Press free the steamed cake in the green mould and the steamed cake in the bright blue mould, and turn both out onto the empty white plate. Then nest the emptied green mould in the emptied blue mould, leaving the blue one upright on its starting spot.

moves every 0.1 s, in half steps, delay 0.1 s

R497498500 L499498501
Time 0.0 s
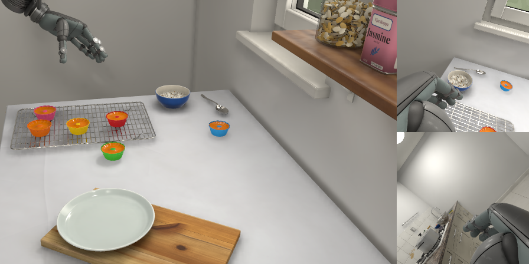C528 R341571291599507487487499401114t518487647i525624648m505625649r485625645l467623622e210579339 L422608560544572446430489429114t518513647i525376648m505376649r485375645l467377622e338530634

Lm500502500
Li498500500m500523498r500512501l500503501
Li495500500m500552482r500549492l502526508
Li494500499m502564454r502570465l507563495
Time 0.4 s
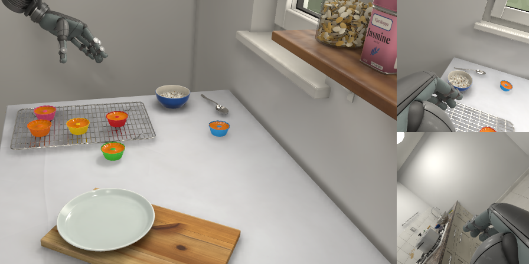C528 R341571291599507487487499401114t518487647i525624648m505625649r485625645l467623622e210579339 L422608561544572446430489429111t518513647i524376648m505391648r485383645l467380624e339530634

Lm503545450r503558437l509571462
Li498499500m502519465r503526445l506545446
Ll501512458
Li499500500m500502492l500500484
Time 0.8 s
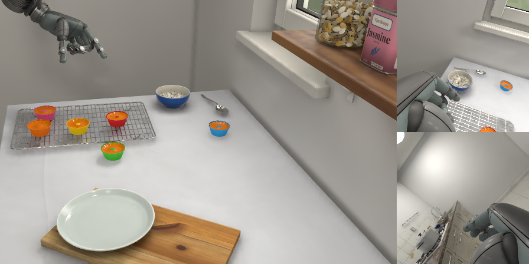C528 R341571291599507487487499401114t518487647i525624648m505625649r485625645l467623622e210579339 L422608561544572446431489429083t518513647i519376648m507448595r488452583l475455583e339529634

Li499503501m500500494r500500498l500499493
L500500497t500497501i500509502l501499496
L502502491t500493501i500512501
L508506483503502500500t500490501i500513501
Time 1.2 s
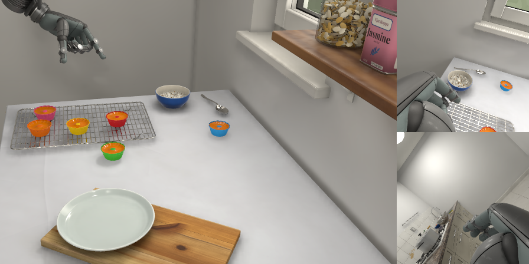C528 R341571291599507487487499401114t518487647i525624648m505625649r485625645l467623622e210579338 L422608560544572446431489429075t518510648i518385649m507448588r488452579l475454571e338531634

L514512472506504503500t500489500i500510500
L521516465509506502500t500490500i500510500
L525518458509506502500t500490500i500510500
L528520455509506502500t500490500i500511500
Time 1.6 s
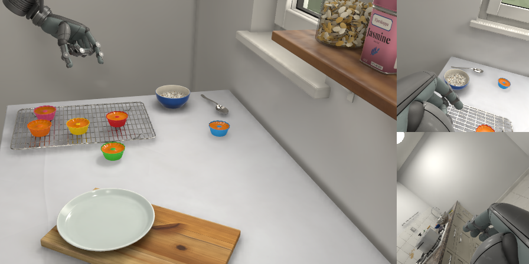C528 R341571291599507487487499401114t518487647i525624648m505625649r485625645l467623622e210579338 L424610556542574448429491430057t518498648i518397649m507448588r488452579l475453571e337540632

L527520452507506504500t500489500i500511500
L527520452509506505500t500490500i500511500
L527520452510508504500t500490500i500511500
L527520452510508504500t500490500i500511500
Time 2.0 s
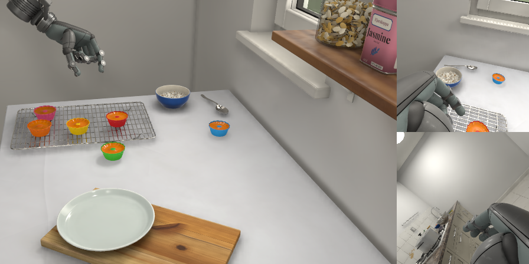C528 R341571291599507487487499401114t518487647i525624648m505625649r485625645l467623622e210579338 L429614548538578450427493432035t518483648i518412650m507448588r488452579l475453571e337564624

L527522452509506502500t500490500i500511500
L527520452509506502500t500490500i500511500
L527520452509506502500t500489500i500506500
L527520452509506505500t500489500i500506500
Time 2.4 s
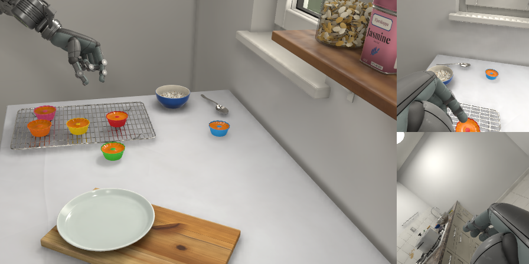C528 R341571291599507487487499401114t518487647i525624648m505625649r485625645l467623622e210579338 L433617541536581453425495434018t518472648i518424650m507448588r488452579l475453571e339577616

L526520451509506505500t500489500
L526520451509506505500t500497499i501507499m500500499r500500499l500500499
L527522452509506502500i500502500m500499500r500501500l500500499
L527522452509508502500t500498500m500500501l501500500
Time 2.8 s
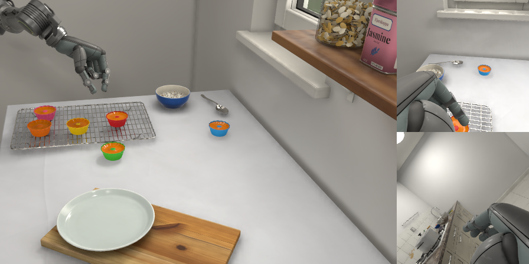C528 R341571291599507487487499401114t518487647i525624648m505625649r485625645l467623622e210579338 L438621533532584456423496437005t518462648i519430649m507448588r488452578l475453571e342591604

L527520452509508502500t500497500i500501499m501500500r500500501
L527520452510506504500t500494499i500505498m500500496r500499497l500500497
L529520453510506504500t500498500i500499500m499500500r500499500l499500500
L529522453510506504500m500500501l500500501
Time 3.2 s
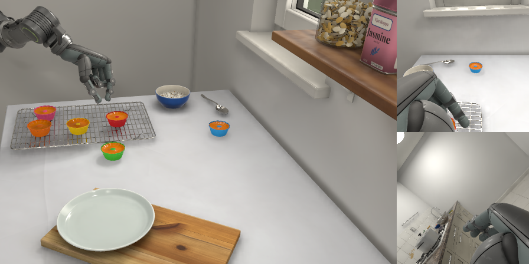C528 R341571291599507487487499401114t518487647i525624648m505625649r485625645l467623622e210579338 L442625525529587459420498440000t518459647i519433648m508448586r488452577l475453569e346601592

L527522452509506502500m500500502r500500502
L526520453509506502500
L526520456509506502500
L522516464
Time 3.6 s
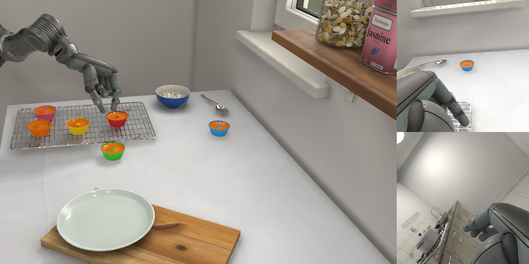C528 R341571291599507487487499401114t518487647i525624648m505625649r485625645l467623622e210579338 L447629517525589463418500443003t518459648i519430649m507448588r488452579l475453571e350610576

L517512472506504503500
L509506484
L505502491
hold
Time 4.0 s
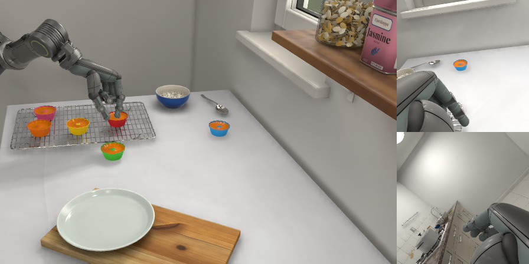C528 R341571291599507487487499401114t518487647i525624648m505625649r485625645l467623622e209579338 L449631513524591465417500444003t518459648i519430649m507448588r488452579l475453571e352612570

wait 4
L497498503
hold
hold
hold
